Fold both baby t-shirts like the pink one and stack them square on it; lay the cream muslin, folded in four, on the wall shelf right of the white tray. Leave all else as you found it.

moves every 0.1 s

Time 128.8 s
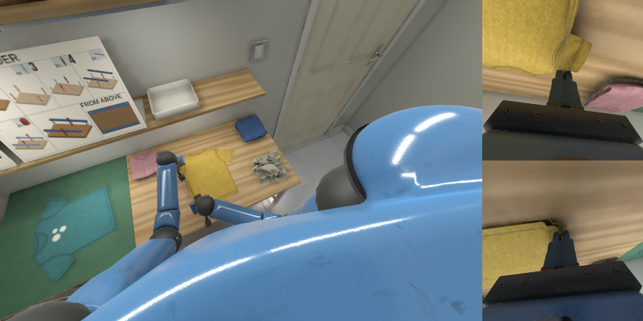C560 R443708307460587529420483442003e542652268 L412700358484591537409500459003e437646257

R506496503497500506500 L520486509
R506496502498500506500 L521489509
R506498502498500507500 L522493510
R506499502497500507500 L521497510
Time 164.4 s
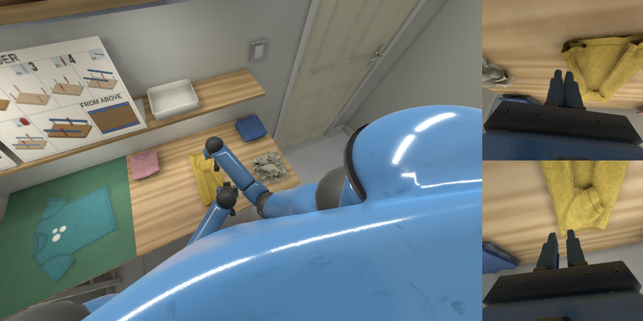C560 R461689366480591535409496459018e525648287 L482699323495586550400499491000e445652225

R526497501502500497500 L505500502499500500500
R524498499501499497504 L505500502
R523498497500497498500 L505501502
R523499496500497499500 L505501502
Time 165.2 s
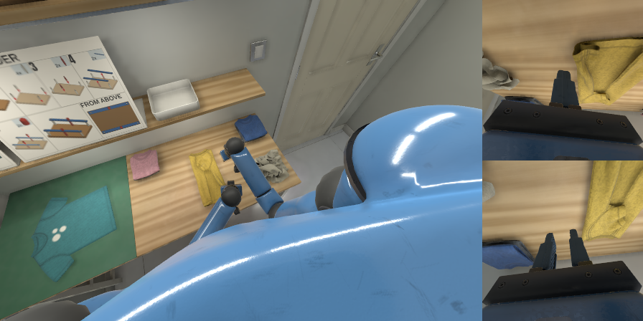C560 R483688363480592534413499451026e536651278 L487701325495587549400499491000e447652228

R523499491499496499500 L504504502
R522499491500496499503 L503505501
R522500490500496499500 L503505501
R523500489499496499500 L502506501
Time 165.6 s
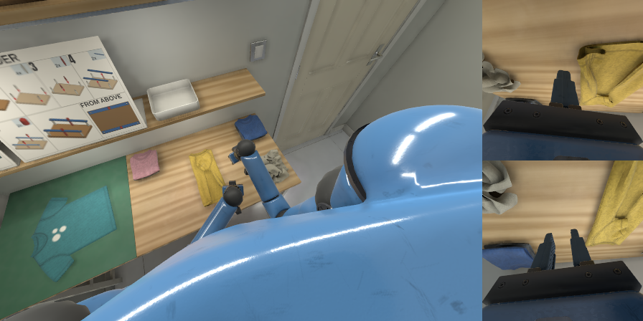C560 R493688358479592532416500446029e541652272 L488704326495587550400499491000e448652230

R523500488 L500508500
R522500487 L499510499
R520500488500500500500 L498510498
R516500490 L495509497
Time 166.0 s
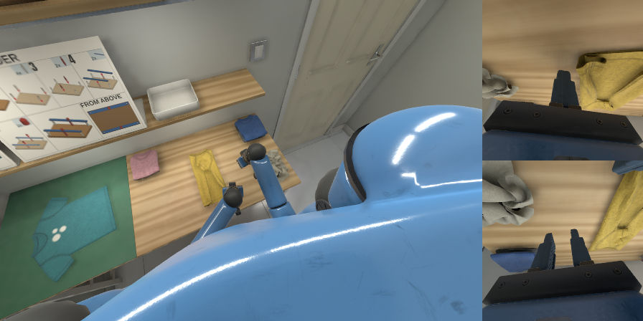C560 R502688353479593531417500444029e545652264 L488708326495587550400499491000e448652230

R511500494 L489506495
R507500497 L482503493
R503500499 L477501491
R502499499 L474500489
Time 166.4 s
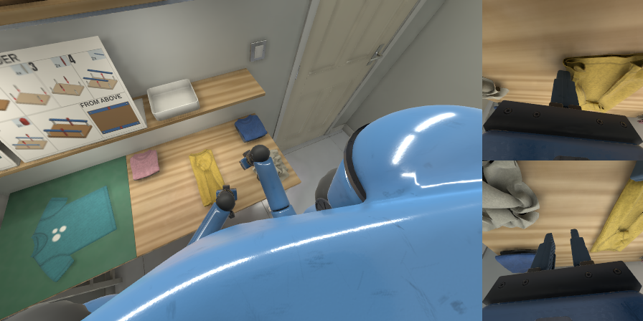C560 R505688352479593531417500444029e546652261 L479709322495587549400499491000e445652224

R501499498 L474500489
R501500497 L475500489500500500500
R501500497 L478500490
R501500498 L481499491
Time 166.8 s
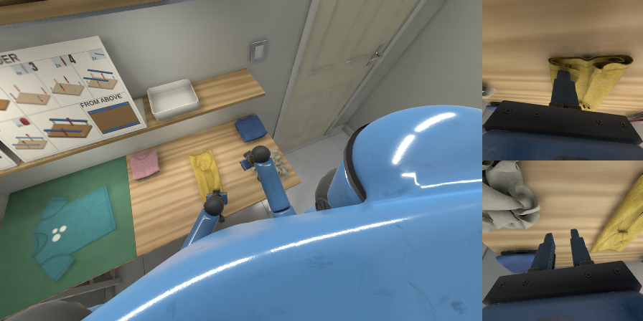C560 R506688351479593531417500444029e546652260 L469709318496587549400500492000e441652216

R501500498 L485495493
R501500498 L489490494
R501500498 L492481494
R501500498 L494475494
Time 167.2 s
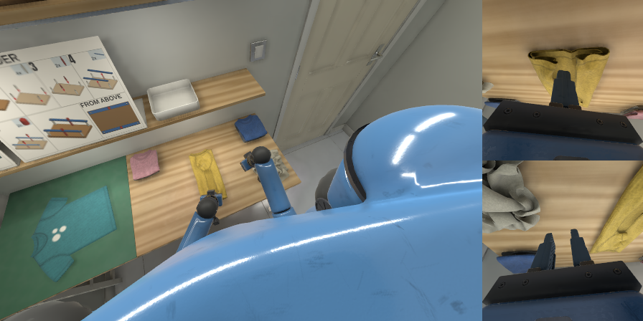C560 R506688350479593531417500444029e546652259 L464703315496587549400500492000e440651211

R501499498 L497478495
R501499499 L499484497
L500491499
hold
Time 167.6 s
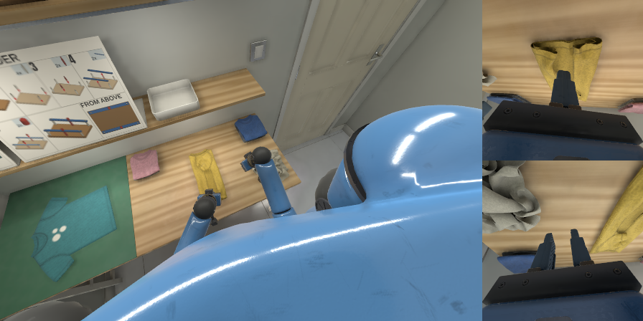C560 R506687350479593531417500444029e547652259 L464697314495587549400500491000e439651210

R500500500
hold
R499500499500499500503 L500500500500501500510
R496500497500496500500 L498499499499504500507
R492500494500492499504 L496499498499507500509
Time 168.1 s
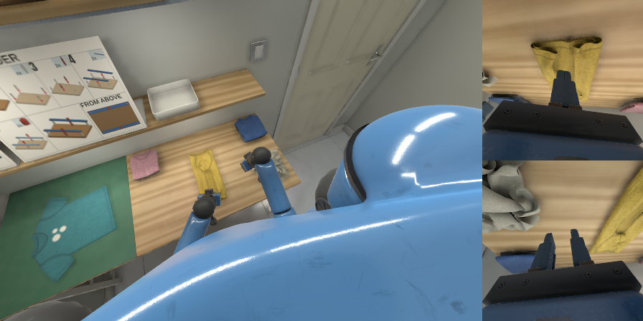C560 R506688349478593531418500442029e547652259 L463697314497587549400500494006e439651209

R488501491499488499500 L494499498498511500500
R485502488499484499506 L492499497497514501504
R484502488499483499500 L492499497497514501500
R484503488499483499507 L493499497497514501506
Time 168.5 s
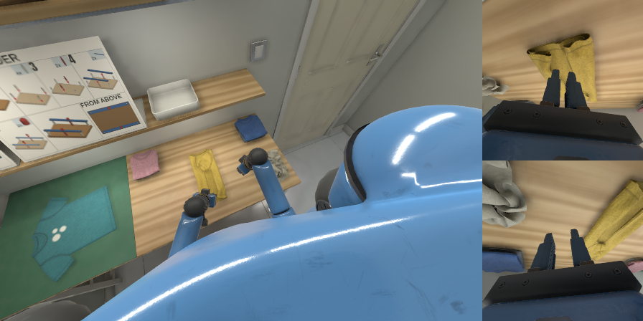C560 R500688345475593525431501428029e547652259 L461697312504589546401499511014e441651208

R484503488499483499500 L493499497497515501500
R485503487499484500508 L493499497497515501505
R485504488499484500500 L494499498497515500500
R486504488499483499500 L495500498496515500505
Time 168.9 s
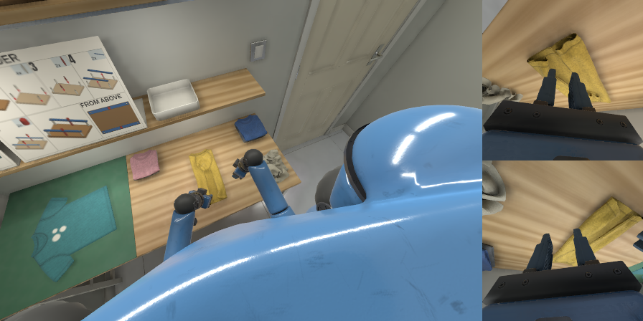C560 R492690339470594516454500411038e547652261 L457696311514591539407499536025e443651209

R486504487499483499500 L495500499496515501500
R486505487500484499503 L496500499497515501503
R485505487500483499500 L497501499498514502500
R485504485500483499500 L497501499498514502500
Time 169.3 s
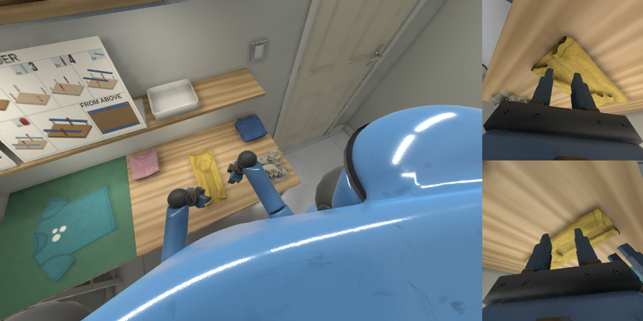C560 R486692333469595507479500402041e546652263 L455697311521593531417500556033e445652213

R486504484500484499500 L497502499498515502500
R486505483500484499500 L497503499498515502505
R485507483500483499500 L498504500498514502500
R486508484500483499503 L498505500498514502503
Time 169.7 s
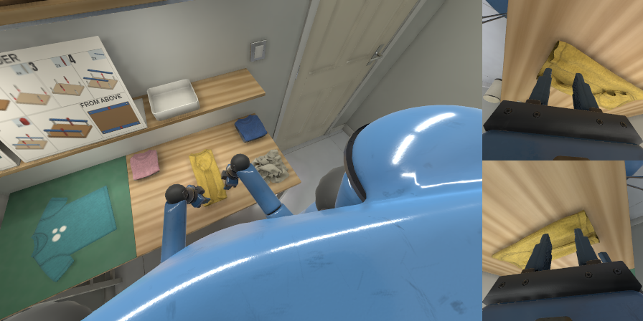C560 R479695326470595499505501400041e546652264 L454698310524594523432500573038e445652218

R487508486500484499500 L498505500499514502500
R488509487500484499500 L498506499499514502500
R491510489500483499500 L499508499498515502500
R493512492500484499500 L499510500498514502503
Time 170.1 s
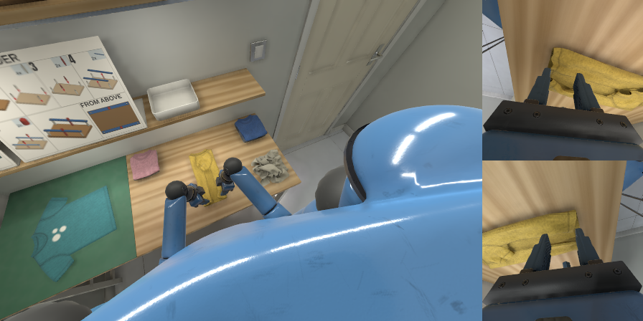C560 R475698320472596493527501404044e544652266 L454700310525595516448500585041e445652222

R495518495499489499500 L499514500499510502500
R497522498500494499500 L500518500499505501500
R499521499500497500500 L500518500500502500500
R499517499 L500515500
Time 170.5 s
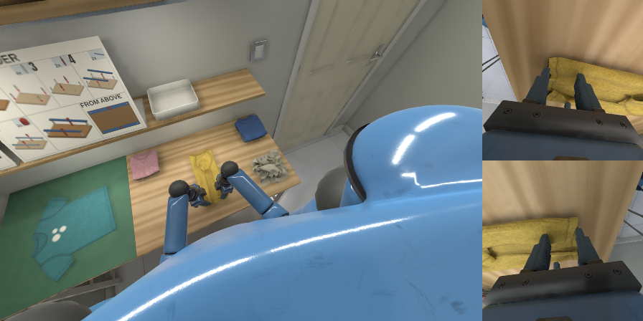C560 R473708318475596488541500409044e543652268 L453708310526596511460500592044e445652224

R500510500 L500508500
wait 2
L500500500
hold
R500500500
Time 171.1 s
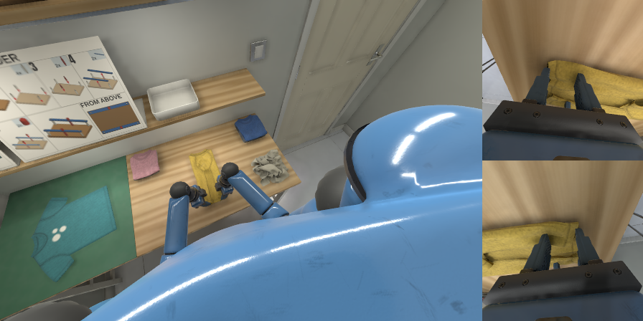C560 R473711319475596488541500409044e543652268 L453711310526596511460500591044e444652224

R500501500
L500501500
R500501500
hold
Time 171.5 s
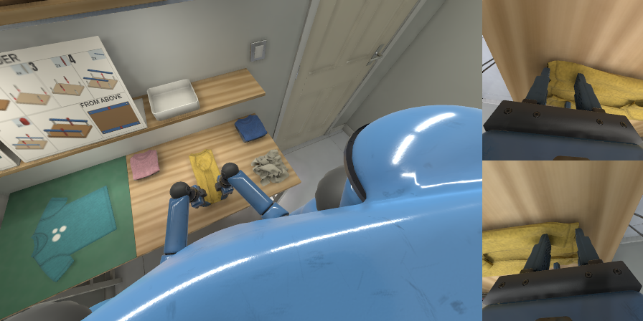C560 R472711319475596488541500409044e543652268 L453711310526596511460500591044e444652224

R500501500 L500500500
L500501500
R500501500
hold
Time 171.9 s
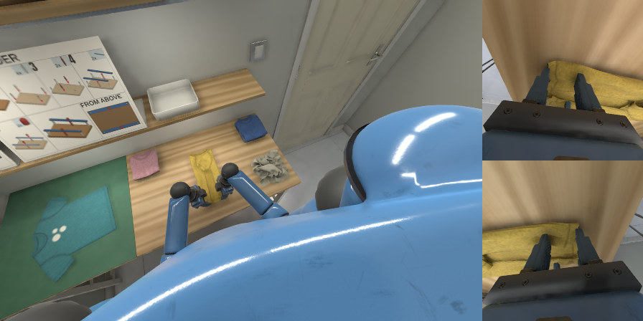C560 R472711319475596488541500409044e543652268 L453711310526596511460500591044e444652224

R500501499 L500501499
hold
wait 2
R500501500500500500492 L500500500500500500492
L500501500
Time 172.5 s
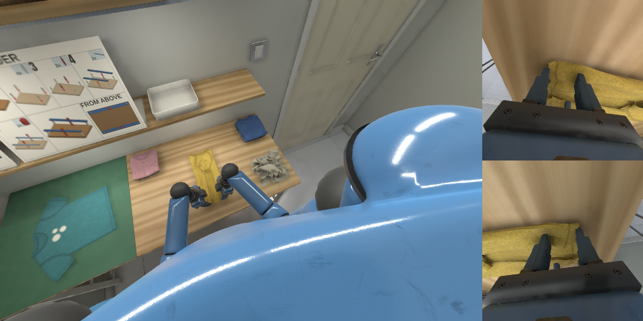C560 R472712319475596488541500409044e543652268 L453712310526596511460500591044e444652224

L501501500500500500492
R500501500 L500501500
L500501500
R500501500 L500501500
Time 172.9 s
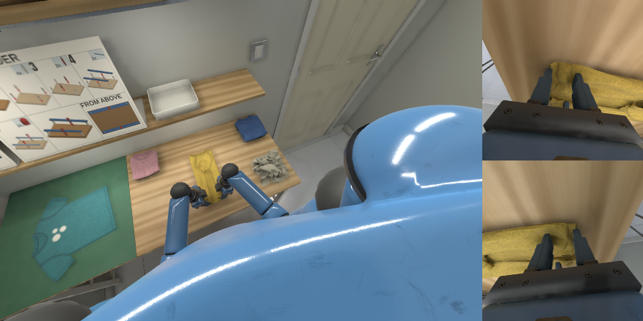C560 R472712319475596488541500409036e543652268 L453712310526596511460500591036e444652224

R500502500500500500495 L500502500500500500495
R500502501 L499502501
R499501503500500500493 L499501502499500500493
R498501504 L499501503
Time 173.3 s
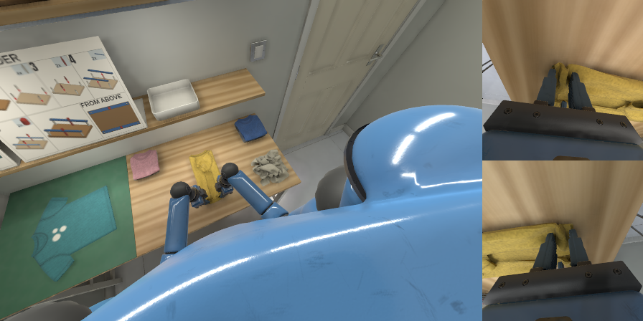C560 R472712320475596488541500409024e542652269 L453712311525596511460500592025e444652225

R498502503500500500495 L499502504500500500495
R499502503 L498502504
R499501504500500500493 L498501503500500500494
R498501504 L499502503
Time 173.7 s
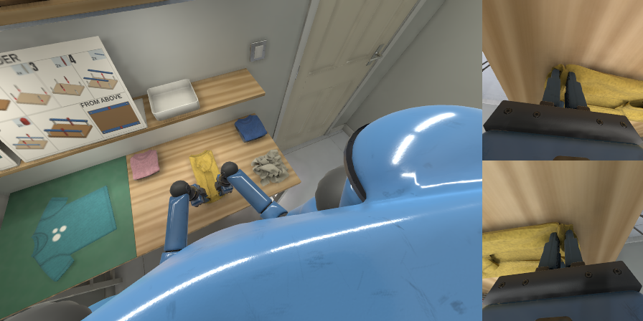C560 R472712321475596488541500409013e541652270 L452712312525596511460500592014e444652226

R498502504500500500496 L499502503500500500495
R498502504 L498502504
R498501504500500500495 L498502504499500500497
R498502504500500500495 L499502503
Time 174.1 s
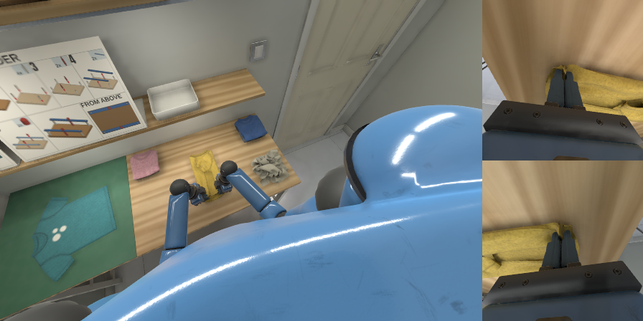C560 R471712322475596488541500409007e540652271 L452712314525596511460500592006e444652228

R498502504 L499502503
R498502504 L498502504
R498502504 L498502504
L499502502500500500490
